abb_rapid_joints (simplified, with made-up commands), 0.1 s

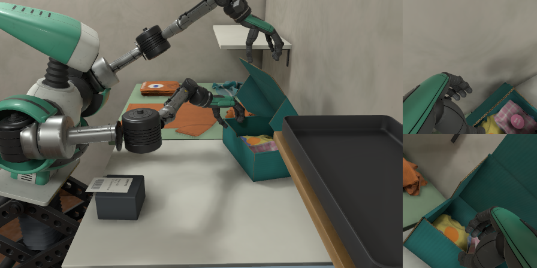R joints 106 -3 -89 77 37 -61 68, 607 230 927, 36 15 -92, 82 41 39, 36, tips 15 22 124, 21 72 126, 4 72 125, -12 73 122, -27 75 109. L joints 135 17 -84 49 75 -88 37, 698 139 1176, 8 3 -100, -99 -14 -9, 66, tips 15 -6 125, 21 -88 126, 4 -88 125, -12 -88 122, -27 -88 110. Torso joints 144. Base. Camera 566 -1029 1418, -5 92 -40, 100 5 0
T_ROB_R: MoveAbsJ [106.3,-3.4,-88.6,77.0,36.5,-61.5,68.1], v10, fine, tool0;
T_ROB_R: g_MoveTo 35.7;
T_ROB_R: Set_thumb [15.0,21.5,124.5];
T_ROB_R: Set_index [21.0,72.5,125.5];
T_ROB_R: Set_middle [3.9,72.1,125.5];
T_ROB_R: Set_ring [-12.5,73.0,121.9];
T_ROB_R: Set_little [-27.4,74.6,109.3];
T_ROB_L: MoveAbsJ [134.9,17.1,-84.3,48.7,74.9,-87.5,37.1], v10, fine, tool0;
T_ROB_L: g_MoveTo 66.1;
T_ROB_L: Set_thumb [15.1,-6.5,124.8];
T_ROB_L: Set_index [20.9,-87.5,125.6];
T_ROB_L: Set_middle [3.8,-87.6,125.2];
T_ROB_L: Set_ring [-12.3,-87.6,121.9];
T_ROB_L: Set_little [-27.5,-88.0,109.6];
Set_torso [144.1];
Set_base [0.0,0.0,0.0];

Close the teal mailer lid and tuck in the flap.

T_ROB_R: MoveAbsJ [106.6,-4.8,-91.2,74.6,38.0,-59.9,66.5], v150, fine, tool0;
T_ROB_R: g_MoveTo 36.2;
T_ROB_R: Set_thumb [14.5,21.0,124.3];
T_ROB_R: Set_index [21.0,72.7,125.7];
T_ROB_R: Set_middle [3.9,72.2,125.5];
T_ROB_R: Set_ring [-12.5,73.3,121.9];
T_ROB_R: Set_little [-27.4,74.5,109.3];
T_ROB_L: MoveAbsJ [135.1,17.1,-84.2,48.5,74.9,-87.6,37.0], v10, fine, tool0;
T_ROB_L: g_MoveTo 65.6;
T_ROB_L: Set_thumb [15.0,-6.8,124.8];
T_ROB_L: Set_middle [3.9,-87.7,125.0];
T_ROB_L: Set_ring [-12.3,-88.3,121.8];
T_ROB_L: Set_little [-28.3,-88.7,109.2];
Set_torso [143.1];
Set_base [0.1,0.0,0.0];
